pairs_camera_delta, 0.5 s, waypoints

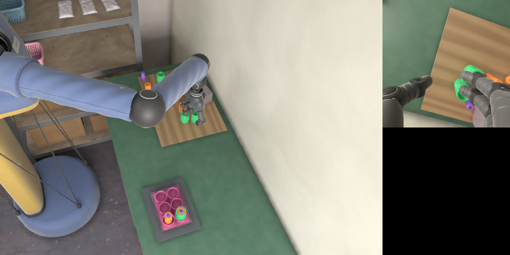R 11 -49 1742, -6 59 80, -55 -69 47, 53, tips 0 -38 176, 15 37 178, -15 37 178. Camera 2363, 5 -59 -81

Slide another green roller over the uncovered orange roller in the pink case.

position x=+13 y=-48 z=+57 rotation rx=+0.0 ry=+2.9 rz=+3.3 grip=+1 thumb thumb_x=+0 thumb_y=-1 thumb_z=+0 index index_x=+0 index_y=+1 index_z=+0 middle middle_x=+0 middle_y=+0 middle_z=+0
